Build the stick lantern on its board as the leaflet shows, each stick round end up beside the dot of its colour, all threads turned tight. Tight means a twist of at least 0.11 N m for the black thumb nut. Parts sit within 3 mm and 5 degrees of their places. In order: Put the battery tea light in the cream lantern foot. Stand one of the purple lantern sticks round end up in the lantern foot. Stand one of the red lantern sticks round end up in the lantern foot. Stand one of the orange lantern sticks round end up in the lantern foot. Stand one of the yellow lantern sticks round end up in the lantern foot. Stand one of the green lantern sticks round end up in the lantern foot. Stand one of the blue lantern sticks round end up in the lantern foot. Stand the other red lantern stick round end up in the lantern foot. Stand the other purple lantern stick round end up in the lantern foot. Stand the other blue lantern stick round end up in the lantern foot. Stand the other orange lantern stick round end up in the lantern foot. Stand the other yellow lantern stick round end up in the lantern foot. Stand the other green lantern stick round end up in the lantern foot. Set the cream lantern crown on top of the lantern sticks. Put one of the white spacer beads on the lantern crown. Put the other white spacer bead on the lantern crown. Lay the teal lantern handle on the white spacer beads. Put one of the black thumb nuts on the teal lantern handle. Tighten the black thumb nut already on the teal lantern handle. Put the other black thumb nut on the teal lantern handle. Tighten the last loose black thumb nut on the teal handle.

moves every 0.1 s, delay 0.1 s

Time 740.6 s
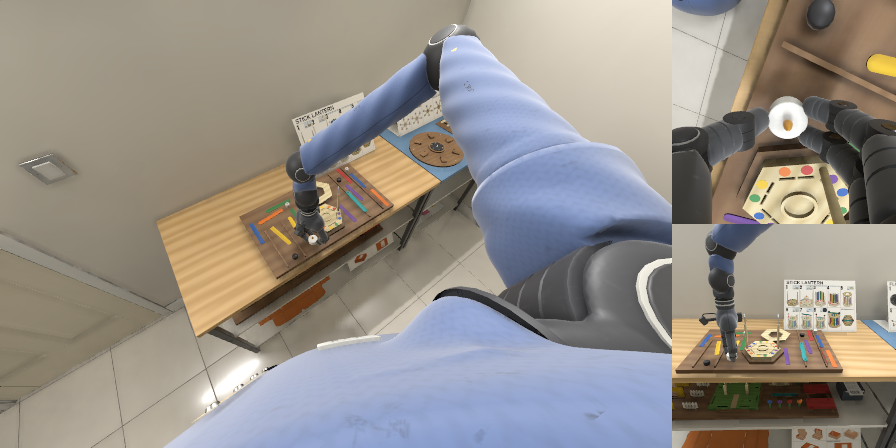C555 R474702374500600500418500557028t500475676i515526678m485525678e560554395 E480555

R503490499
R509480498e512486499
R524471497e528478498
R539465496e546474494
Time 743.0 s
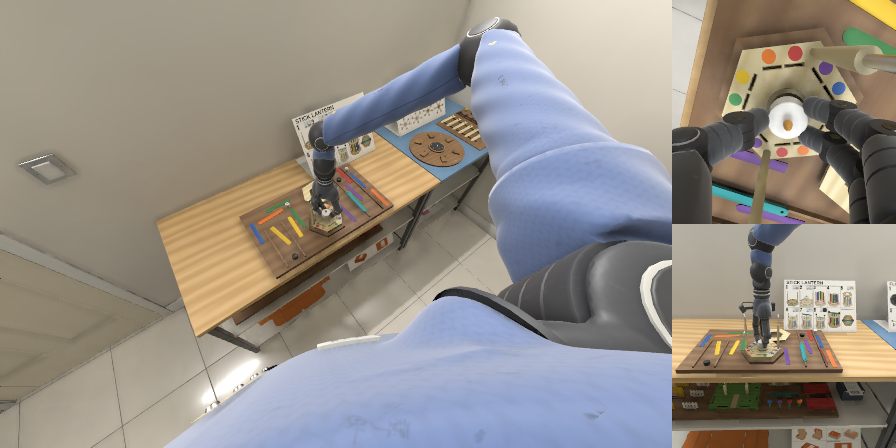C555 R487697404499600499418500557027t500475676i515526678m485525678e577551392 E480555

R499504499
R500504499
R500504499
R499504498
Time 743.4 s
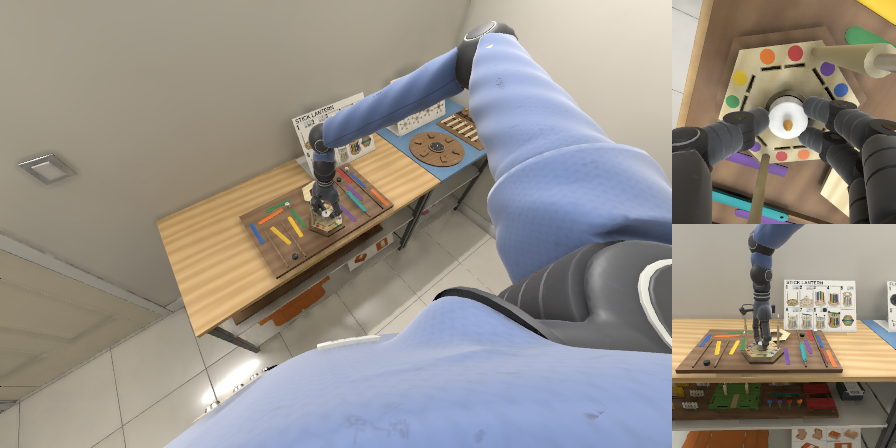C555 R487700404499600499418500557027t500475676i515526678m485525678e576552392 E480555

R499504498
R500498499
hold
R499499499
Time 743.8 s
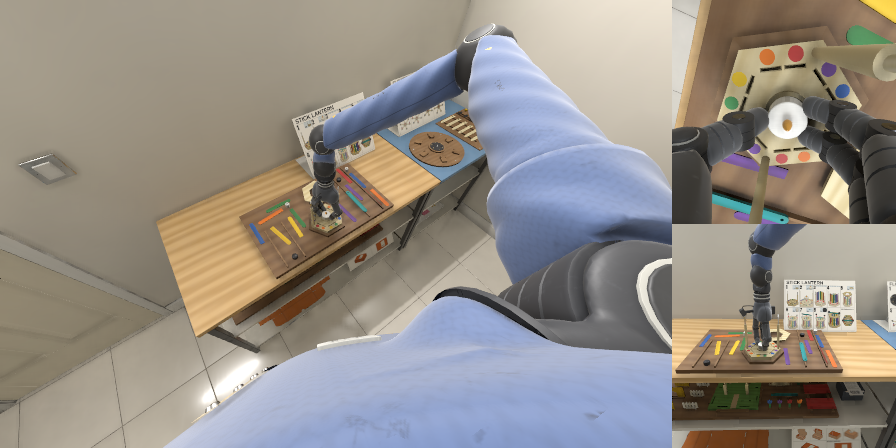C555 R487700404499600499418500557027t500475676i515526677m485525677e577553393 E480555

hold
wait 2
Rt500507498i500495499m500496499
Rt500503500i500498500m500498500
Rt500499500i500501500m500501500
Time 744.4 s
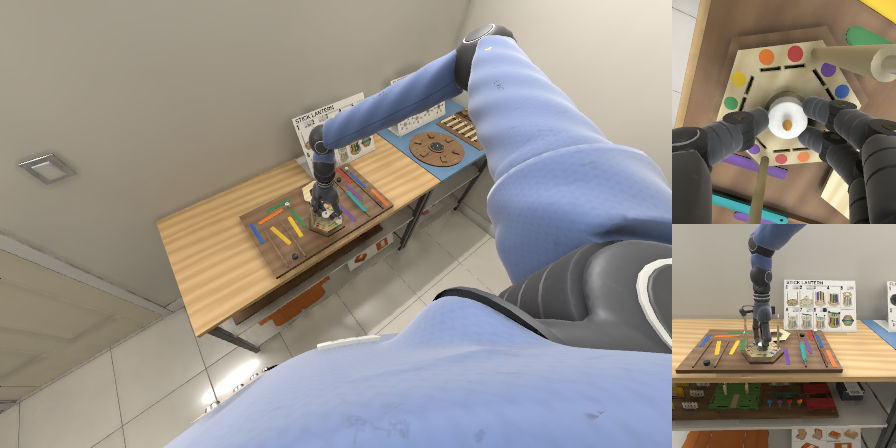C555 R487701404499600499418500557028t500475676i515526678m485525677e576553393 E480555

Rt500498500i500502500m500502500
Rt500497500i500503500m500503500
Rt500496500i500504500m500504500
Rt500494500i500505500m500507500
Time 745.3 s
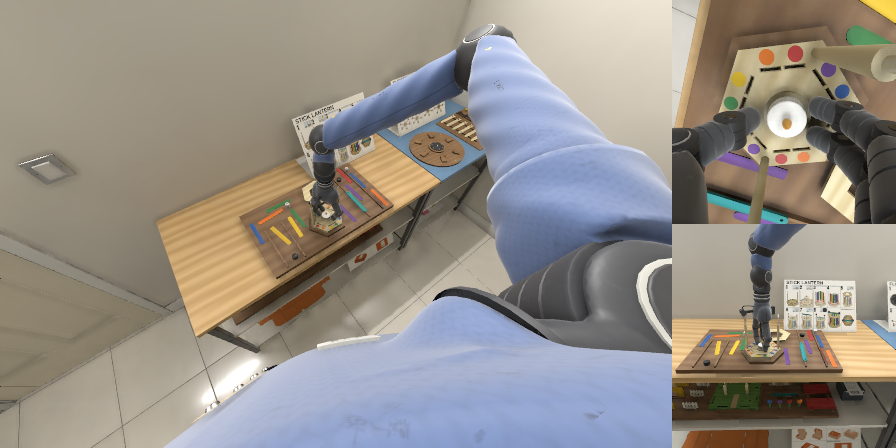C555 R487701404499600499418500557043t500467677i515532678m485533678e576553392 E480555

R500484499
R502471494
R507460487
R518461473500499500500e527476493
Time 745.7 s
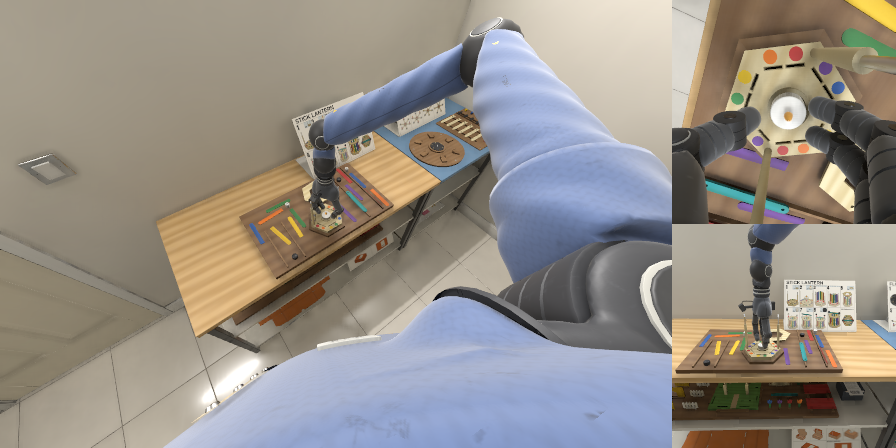C555 R487694403499600499418500557043t500467677i515532678m485532678e579549392 E480555

R528470459500497500500e531478491
R532478455499486499500e534486490
R532483460499473499500e529488490
R533497477499466499500e528494490
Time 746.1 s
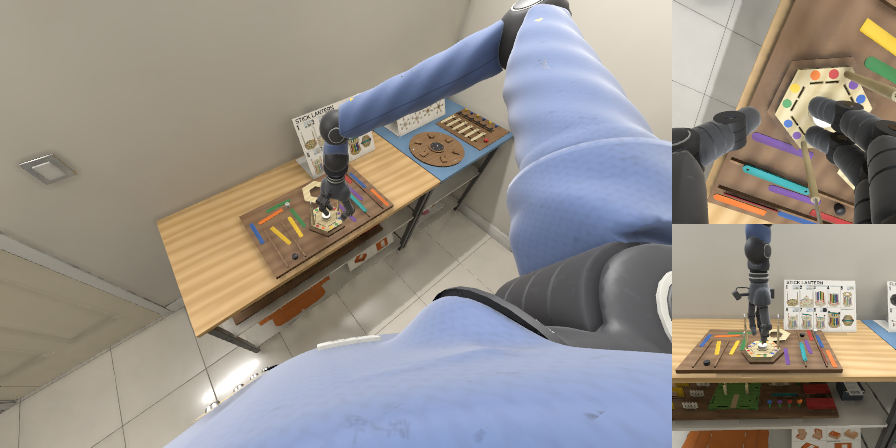C555 R498680388499600500413499549043t500467677i515532678m485532678e592540388 E480555

R534507499499464499500t500503500i500498500m500498500e527497490
R528517519499464499500t500502499i500499500m500499500e520503493
R519522533499464500500t500505499i500497500m500497500e506505498
R512524539500464500500t500501500i500501500m500501500
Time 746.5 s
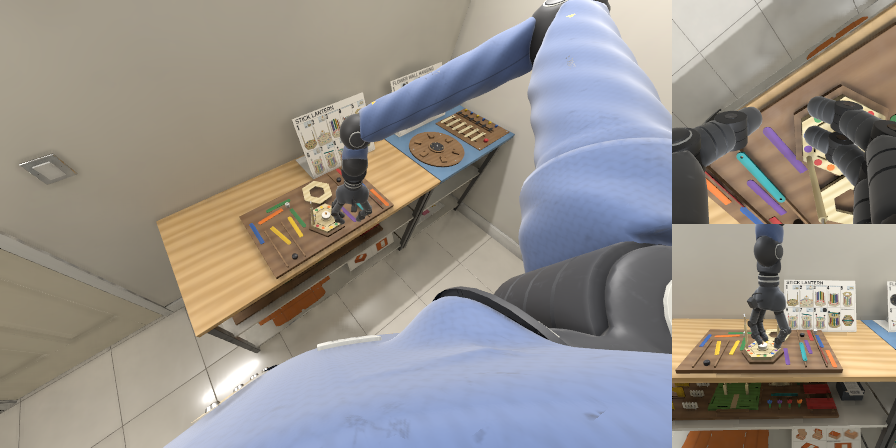C555 R512683387500600500400500498040t500468677i515531678m485531678e603538385 E480555

R509524540501464500500t500503500i500498500m500499500
R508525537501469500500t500500501m500499500e497521502
R507524533501476500500t500501500i500499500e505536499
R506523521501486500500t500499500i500499500
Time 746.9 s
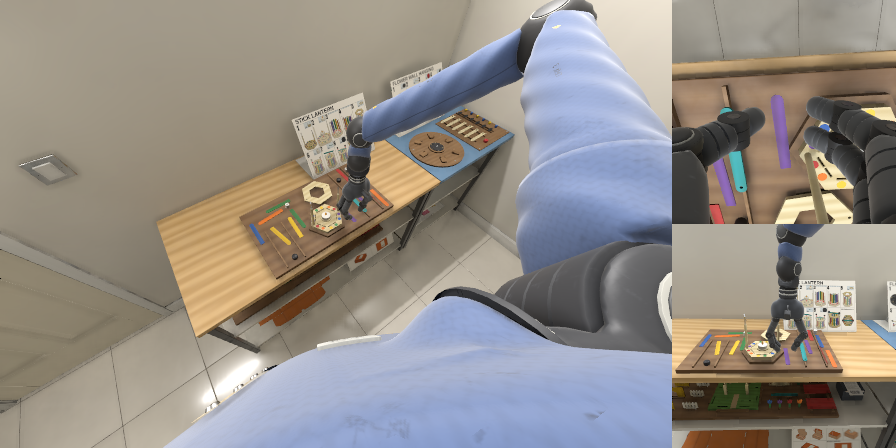C555 R517695404500600499414500449036t500471676i515529678m485530678e601543385 E480555

R503520509501495500500m500498500e508537496
R499511502e508528496
R500504499e503514498
Re502504499
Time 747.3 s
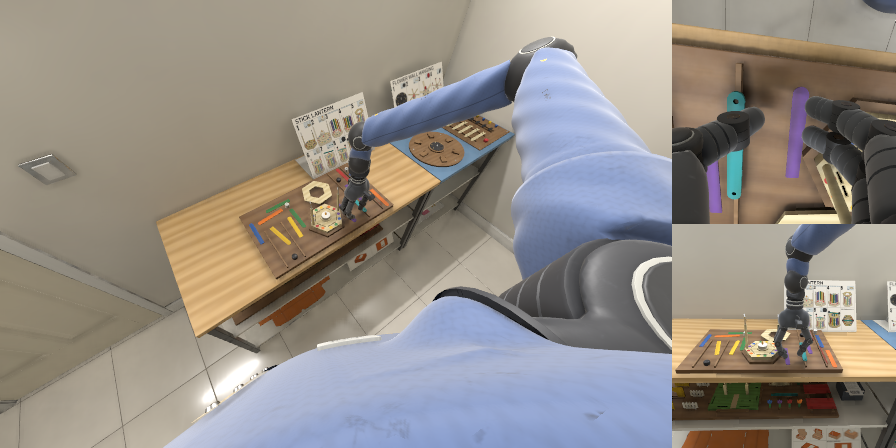C555 R518703410501600499421500438036t500470676i515528678m485528678e603556384 E480555

hold
hold
R499500500
R498501500
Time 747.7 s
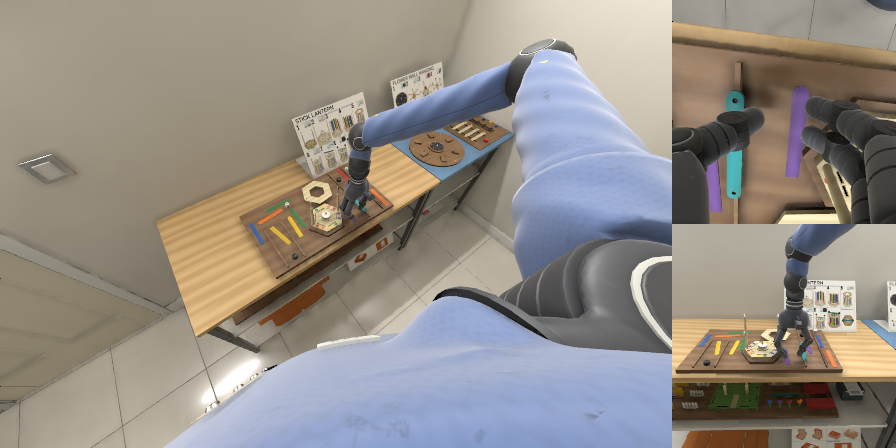C555 R518703411501600499421500438036t500470676i515528678m485528678e604557384 E480555

R498502500
R499503499
R499504498
R499504499
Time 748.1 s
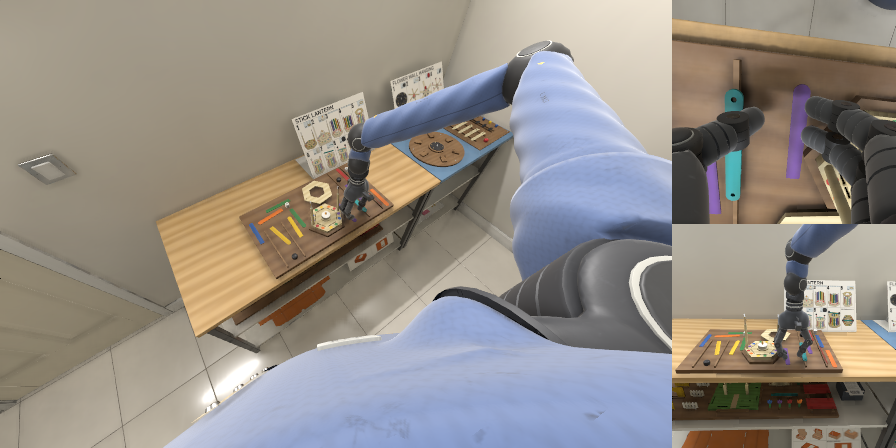C555 R518705411501600499421500438035t500470676i515528678m485528678e603558384 E480555

R500504499
R500504499
R499504499
R499504499
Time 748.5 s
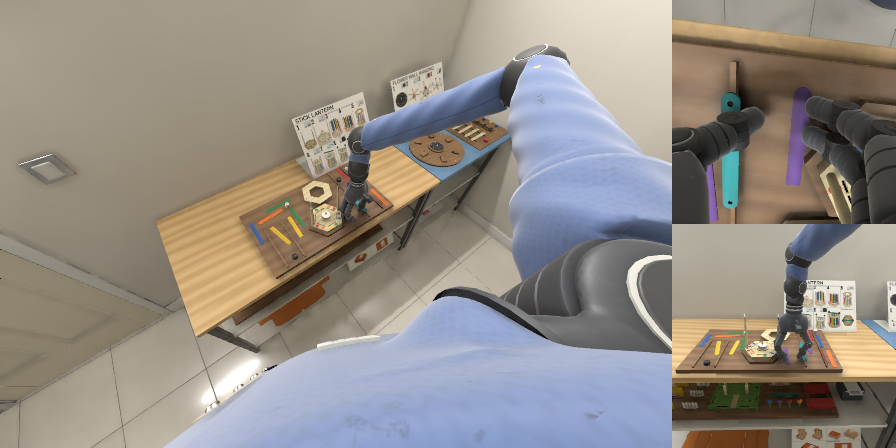C555 R518707411501600499421500438035t500470676i515528678m485528678e602559384 E480555

R499504499
R500498499
Rt500502500i500499500
R499499499t500505499i500497500m500497500
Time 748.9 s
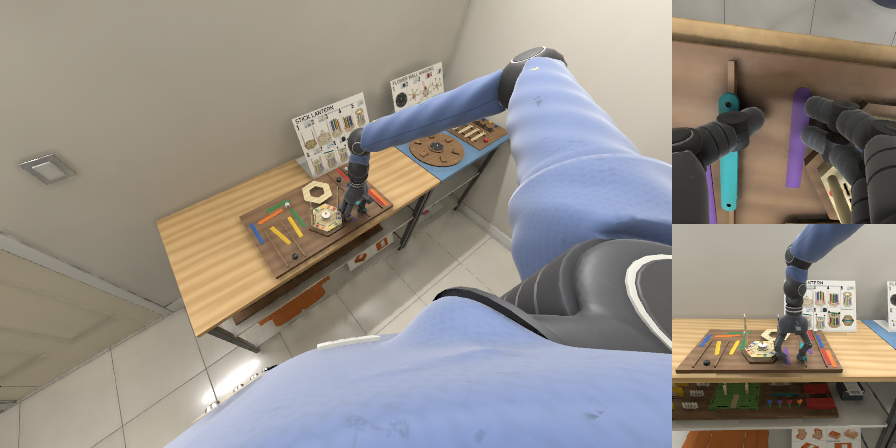C555 R518708411501600500421500438036t500470676i515528678m485528678e602560385 E480555

R499499498t500508498i500494499m500495499
Rt500507498m500494499
Ri500496499
Rt500500502i500498501m500499501
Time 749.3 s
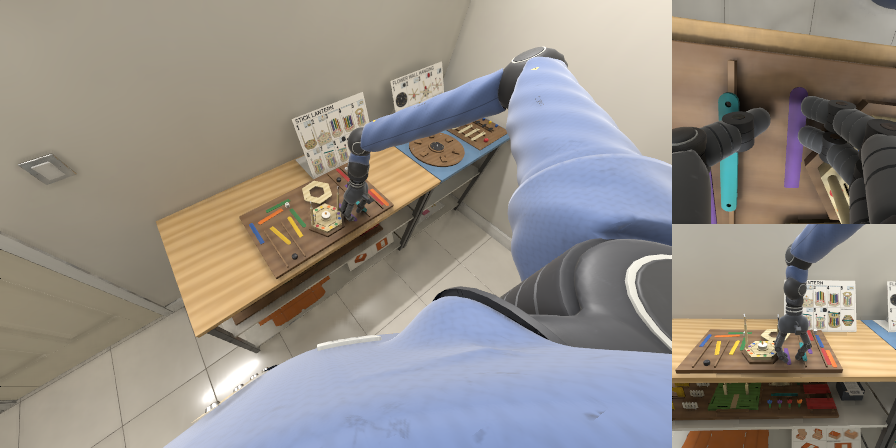C555 R518708411500600499421500438025t500477675i515524677m485524677e602560384 E480555

Rt500500502i500498501m500498501
Rt500501502i500498501m500498501
Rt500504501i500496501m500496501
Rt500504500i500496500m500496500
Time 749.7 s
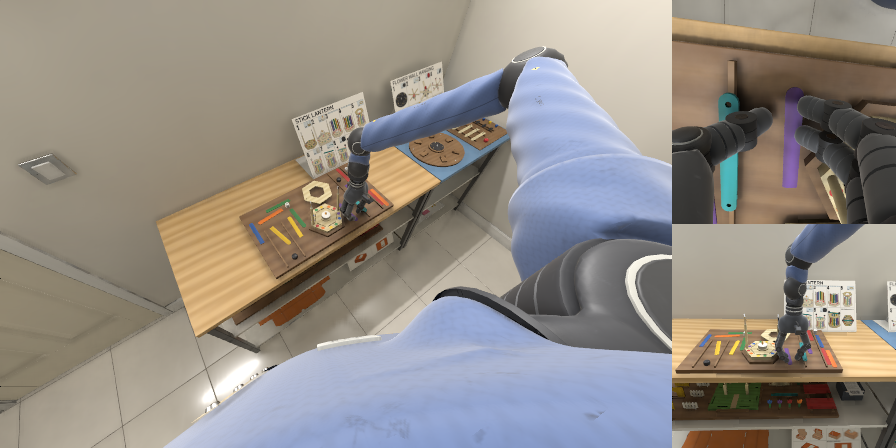C555 R518708411500600500421500438021t500478677i515521678m485521678e602560384 E480555

Rt500505500i500495500m500495500
Rt500505500i500494500m500495500
Rt500505500i500495500m500495500
Rt500505500i500495500m500495500
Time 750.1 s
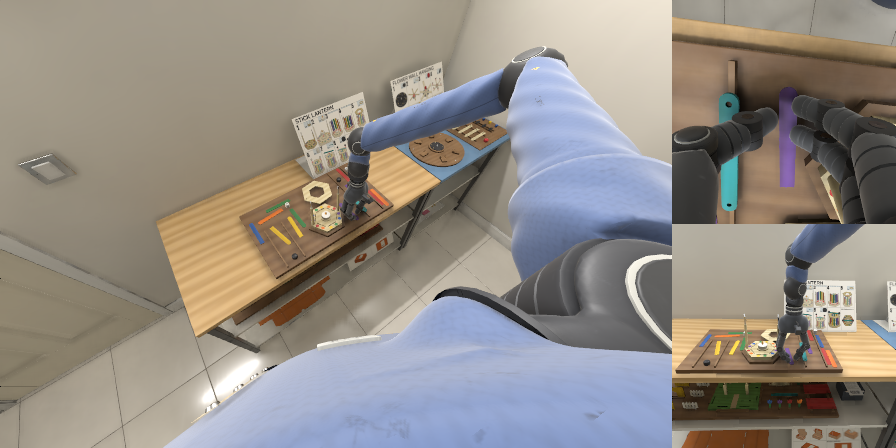C555 R518708411501600500421500438010t500483677i515515678m485516678e602560384 E480555

Rt500505500i500494500m500495500
Rt500505500m500495500
Rt500505500i500495500m500495500
Rt500502499i500498499m500499499
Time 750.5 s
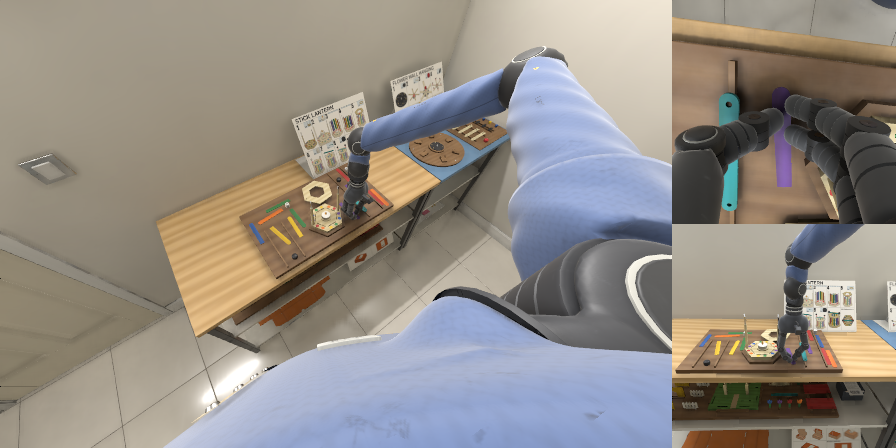C555 R518708411501600500421500438000t500489677i515510678m485511678e602560384 E480555

Rt500504498i500496498m500497498
Rt500507497i500494498m500495498
Rt500508496i500493497m500494498
hold
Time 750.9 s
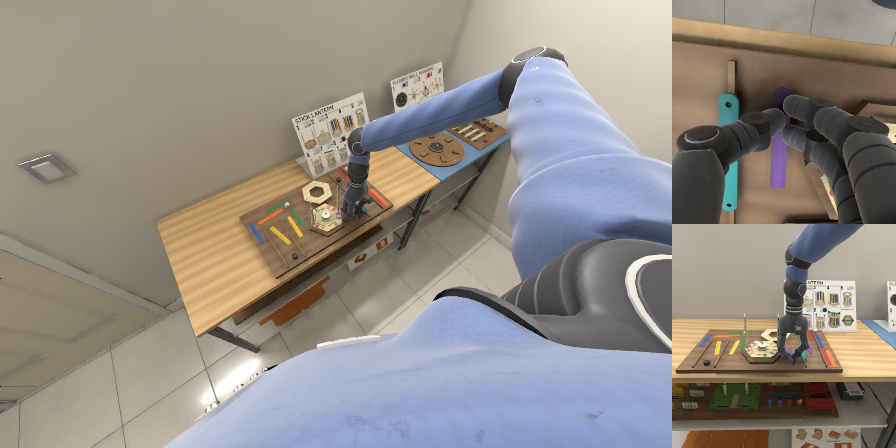C555 R518708411501600500421500438000t500490676i515509678m485509678e602560384 E480555

R499496499t500508497i500493497
R499491499
R500486499
R500484499
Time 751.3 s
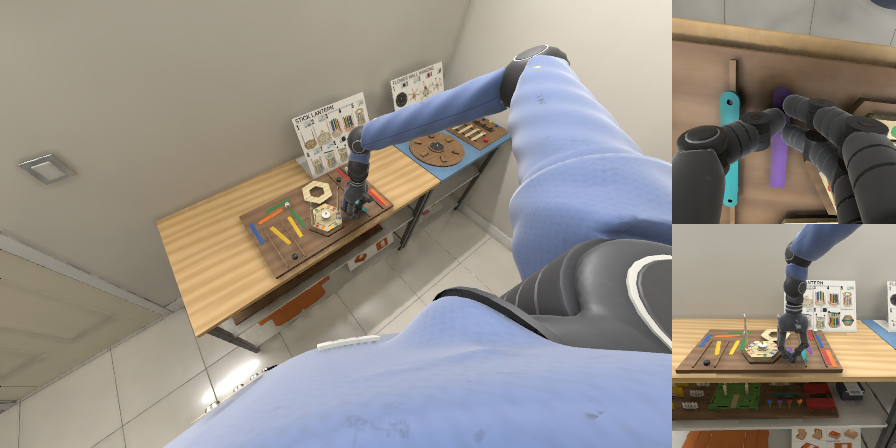C555 R518706411500600500421500438000t500490677i515508678m485509678e603559384 E480555

R499489499
R499495499
hold
hold
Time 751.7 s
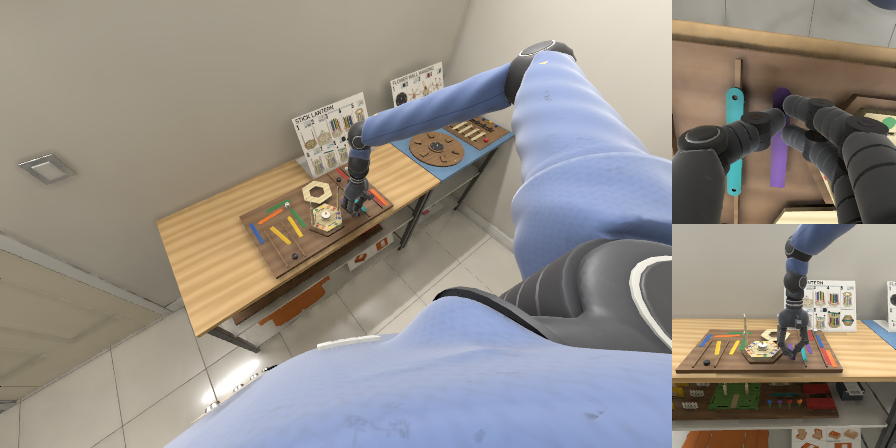C555 R518703411500600500421500438000t500490677i515508678m485509678e604557384 E480555

R499492497500502502500
R498486496499505505500e517494493
R498484494497513514500e535494484
R497486493494520522500
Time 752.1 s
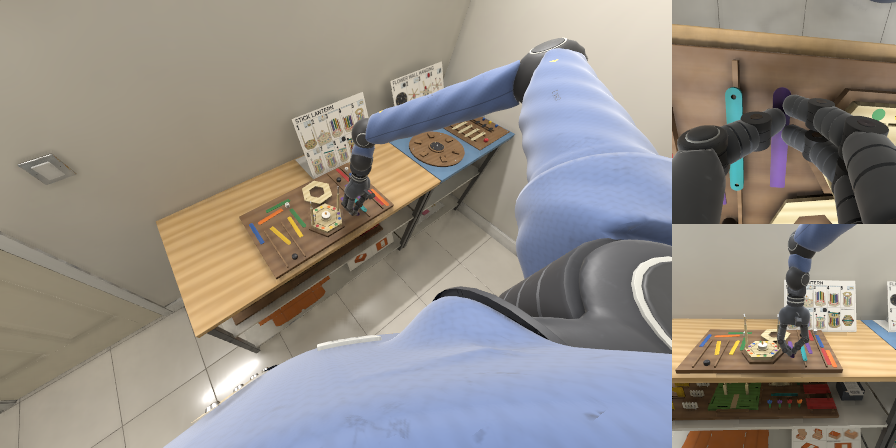C555 R517699410494600499418494443000t500490677i515508678m485509678e608556382 E480555

R497488492491525527500
R496489491489529529500
R496489491487531529500
R495489491485531528500e551522455
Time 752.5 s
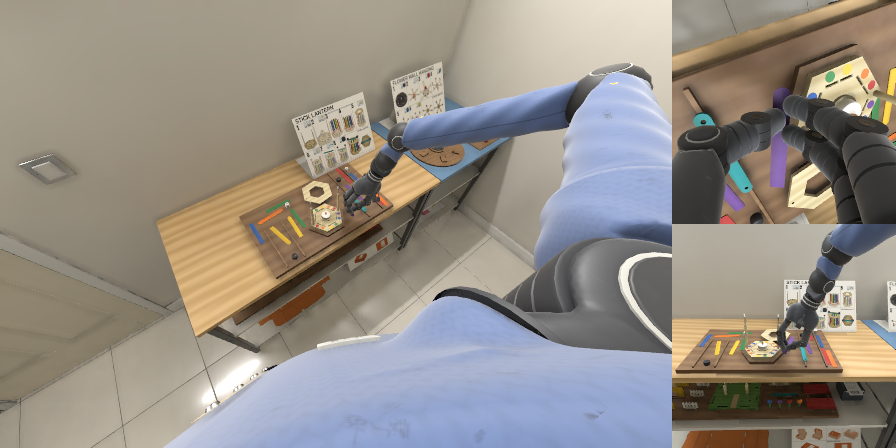C555 R514694407456590495412456481000t500490677i515508678m485509678e632561367 E480555

R495490490484531528500e543520458
R495491489483531528500
R495491489482531527500
R495492489482530527500
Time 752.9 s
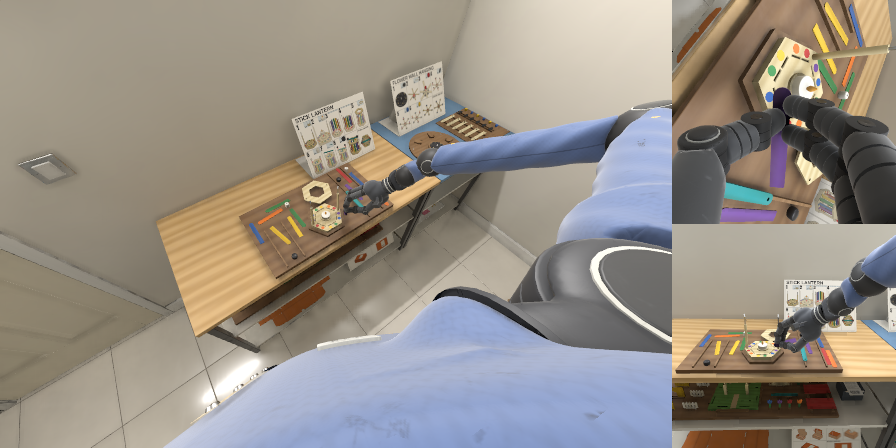C555 R511689404425566504439428533000t500490677i515508678m485509678e650569350 E480555

R494493489482529526500
R494493489481529526500
R493492489482528526500e505526484
R493493488482528526500e499529489
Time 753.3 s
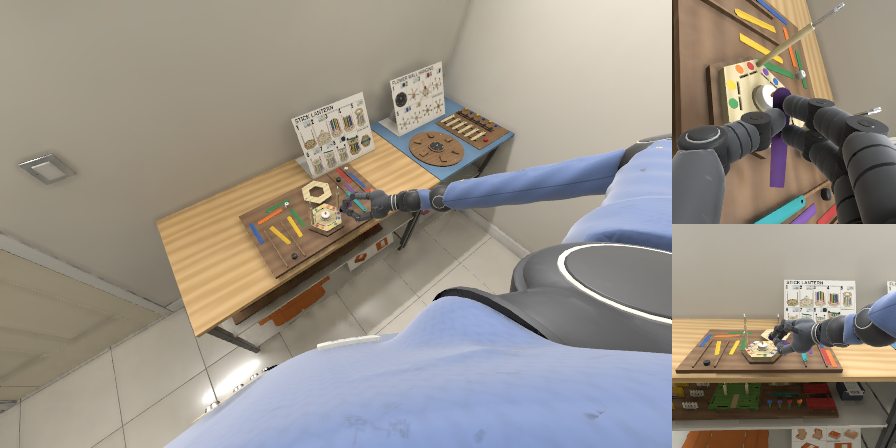C555 R508686401411539525489429570000t500490677i515508678m485509678e658579339 E480555

R492493488483527526500
R491493487483527527500
R490493487483528528500
R489493487484529529500
